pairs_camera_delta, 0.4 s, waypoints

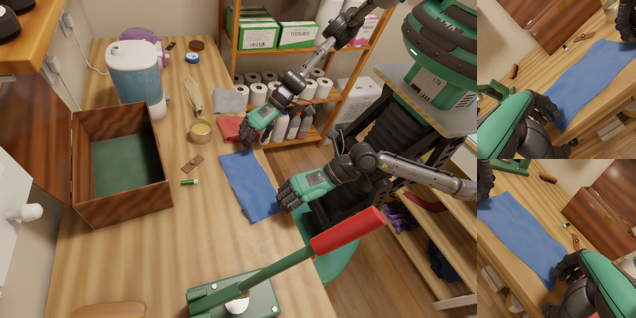R 58 -56 801, -15 64 75, -81 35 -46, 45, tips 14 17 124, 21 77 125, 4 77 125, -13 77 122, -28 79 109. L 151 112 678, -17 63 76, 96 -6 27, 45, tips 15 -17 125, 21 -77 126, 4 -77 125, -12 -77 122, -28 -79 109. Base. Camera 614, 10 -62 -78

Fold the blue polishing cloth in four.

R: position x=-23 y=-16 z=-64 rotation rx=+1.8 ry=-2.6 rz=-6.0 grip=+1 thumb thumb_x=+0 thumb_y=+0 thumb_z=+0 index index_x=+0 index_y=-1 index_z=+0 middle middle_x=+0 middle_y=-1 middle_z=+0 ring ring_x=+0 ring_y=+0 ring_z=+0 little little_x=+0 little_y=+0 little_z=+0 | L: position x=-39 y=-39 z=-48 rotation rx=-1.9 ry=+14.9 rz=+15.0 grip=+1 thumb thumb_x=+0 thumb_y=+0 thumb_z=+0 index index_x=+0 index_y=+0 index_z=+0 middle middle_x=+0 middle_y=+0 middle_z=+0 ring ring_x=+0 ring_y=+0 ring_z=+0 little little_x=+0 little_y=+0 little_z=+0 | base forward=+0 left=+0 turn_left=+0.0
